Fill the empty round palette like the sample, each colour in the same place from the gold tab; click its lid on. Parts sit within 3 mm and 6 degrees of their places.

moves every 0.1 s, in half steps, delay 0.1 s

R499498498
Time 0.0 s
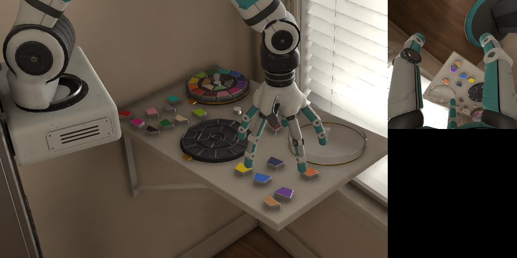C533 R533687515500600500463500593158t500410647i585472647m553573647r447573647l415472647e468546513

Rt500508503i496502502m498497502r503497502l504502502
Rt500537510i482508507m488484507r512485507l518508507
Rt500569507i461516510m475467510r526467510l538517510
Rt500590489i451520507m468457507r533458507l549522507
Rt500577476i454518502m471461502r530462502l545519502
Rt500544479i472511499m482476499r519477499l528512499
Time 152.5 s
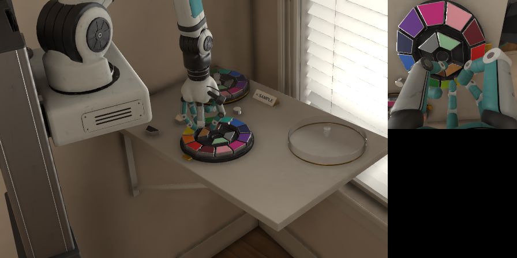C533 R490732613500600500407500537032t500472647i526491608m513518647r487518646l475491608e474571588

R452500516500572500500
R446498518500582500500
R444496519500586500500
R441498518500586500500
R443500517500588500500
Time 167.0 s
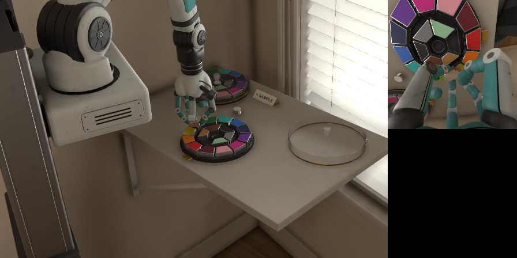C533 R486730616499600500405500532023t500480647i526491608m510517647r488516648l475491608e471570590

R519498459500404500500
R520500460500406500500
R517502463500414500500
R512508469500430500500
R508514477500450500500
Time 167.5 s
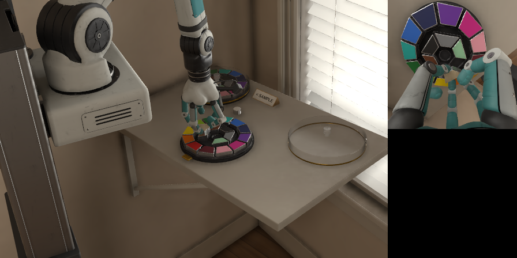C533 R491730607500600499410500456022t500480646i526491608m510516647r488515648l475491608e476569585

R505516484500468500500
hold
hold
R499498498500500500500
hold
hold
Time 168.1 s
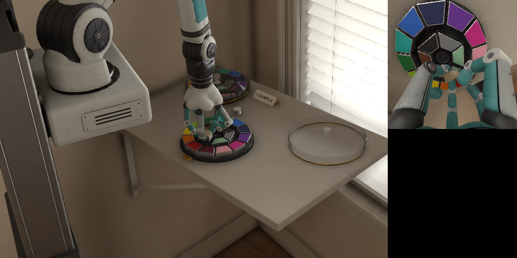C533 R492733604500600499425499434022t500480646i526491608m510516647r488515648l475491608e478571585

R499508496502498499500
R499516496
R500518497
R500514497
hold
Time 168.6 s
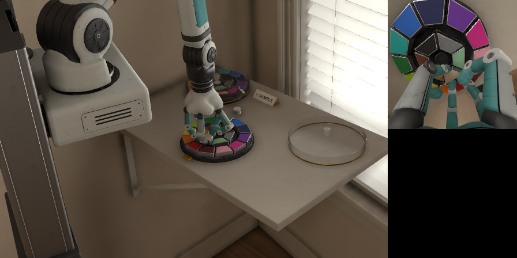C533 R492737604500600499425500434022t500480646i526491608m510516647r488515648l475491608e479574587

R499500498
hold
hold
Rt500497500m502502500r497505500
Rt500495500m503504500r497506500
Rt500494500m504505500
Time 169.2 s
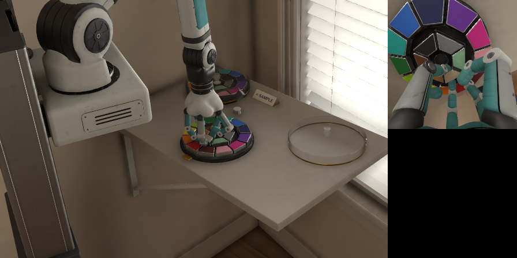C533 R492737604500600500425500434025t500479647i526491608m511517647r488517648l475491608e480575587

Rt500497500m502503500r498506499
Rt500501500m500499500r498506499
Rt500503500m498497501r499504499
Rt500503500m497496501r500502501
Rm498498500r501500502
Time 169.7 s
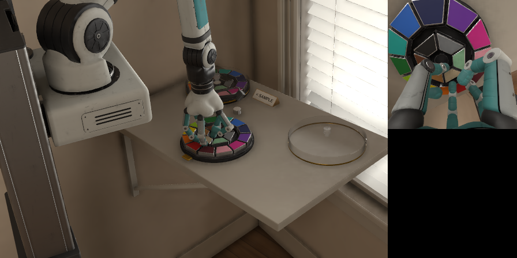C533 R492737604500600500425500434030t500477646i526491608m512518647r486520645l475491608e480575587

Rm500500499r503496501
Rr504495500
Rr503495500
Rr500499500
Rr498502500
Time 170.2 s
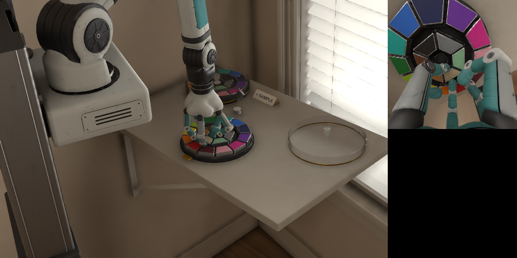C533 R492737604500600499425500434025t500478646i526491608m511517646r489516647l475491608e480575587

Rt500494500m502501500r497503500
Rr497503500
Rr499501500
Rm501500500
Rr501500500
hold
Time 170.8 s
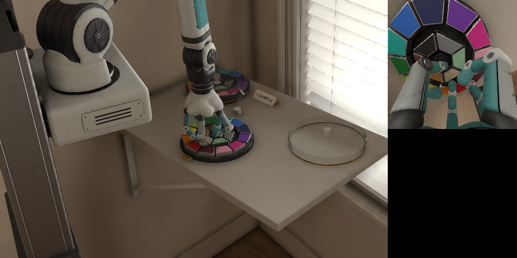C533 R492737604500600500425500434032t500472646i526491608m513518646r487518646l475491608e480575587

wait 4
R499478498
R500460500
R506466511
R513486525501502502500
R526496548501506502500
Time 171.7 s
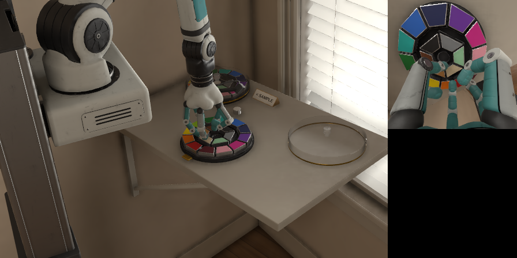C533 R493732605501600500425500434032t500472646i526491608m513518646r487518646l475491608e478570585

R534498567500508500500
R540498582500510500500
R546498593500512500500
R548498596500514500500
R547500594502514499500
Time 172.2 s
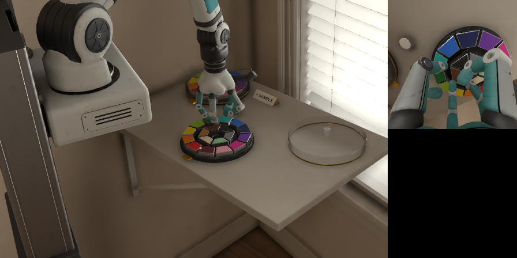C533 R503732624500600500420500440032t500472646i526491608m513518646r487518646l475491608e479576589

R543502585502512499500
R536506573500510500500
R526512553
R517516533502504499500
R508510514
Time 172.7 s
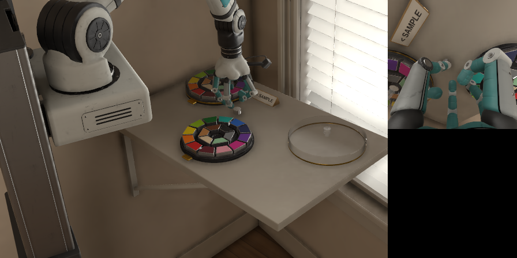C533 R514734646499600499414499448032t500472646i526491608m513518646r487518646l475491608e480589595

hold
hold
hold
R499512498
R499524498500502500500
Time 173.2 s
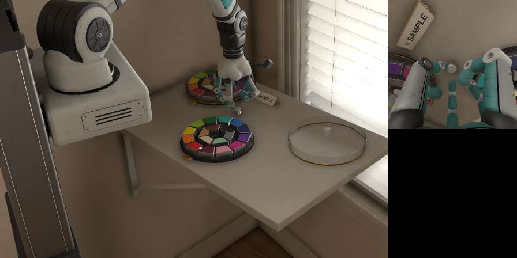C533 R515735648500600500414500449032t500472646i526491608m513518646r487518646l475491608e481591596

R498528497
R499522496
R500510497
R500502497
hold
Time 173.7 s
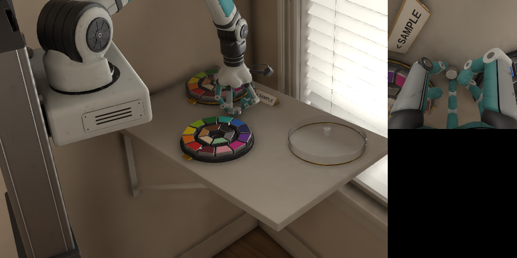C533 R515741648500600499413500450032t500472646i526491608m513518646r487518646l475491608e482596597

R498498497
hold
hold
Rt500509501m496495500r503495500
hold
Rt500510500
